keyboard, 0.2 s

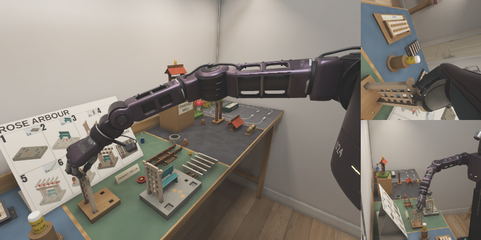R -284 321 421, -40 87 29, -64 -4 -77, 1, tips 13 32 104, 20 46 105, 5 46 105, -8 34 51, -17 33 47. Base. Camera 471, -1 38 93, 100 3 0

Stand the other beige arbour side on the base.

> r12 x1 ring 0 0 -2 little 0 0 -1
